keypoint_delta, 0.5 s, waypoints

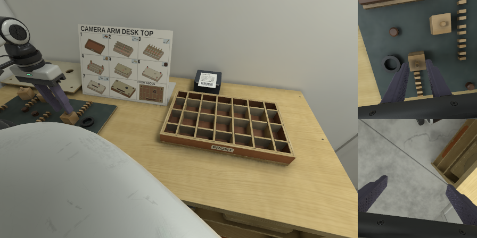R 451 304 -125, 0 100 0, -28 0 96, 128. L -424 386 427, 0 100 0, -98 0 20, 38. Base. Head 41 46. Camera 465, 0 72 69, 100 0 0

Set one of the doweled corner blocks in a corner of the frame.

R500500500 L499516499539500494465499509 B500500500
